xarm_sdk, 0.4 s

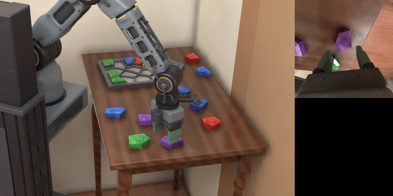R 59 -438 828, 0 -1 -100, -54 -84 1, 64. Base. Camera -1126 -833 1680, 81 31 -50, 38 -93 3
arm.set_servo_cartesian([59.2, -438.5, 828.4, 179.7, -0.1, -32.8])
arm.set_gripper_position(582)
base.move(0.0, 0.0, 0.0)

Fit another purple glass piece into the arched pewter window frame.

arm.set_servo_cartesian([59.6, -437.9, 820.7, 179.6, -0.1, -32.8])
base.move(0.1, 0.0, 0.0)
